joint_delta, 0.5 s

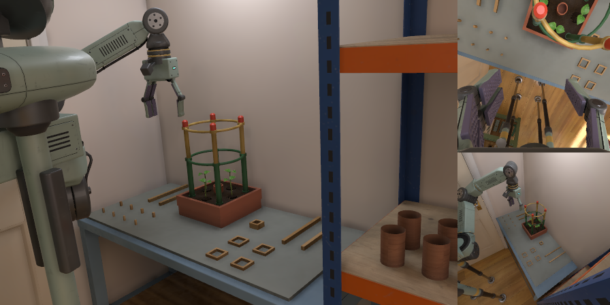R joints -59 116 60 93 59 115 124, 648 37 355, 1 0 -100, 13 -99 0, 83. Torso joints 618. Base. Camera -314 -734 543, 83 50 -25, 49 -87 -7

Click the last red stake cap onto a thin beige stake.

R479498481533479504478537 B500500500
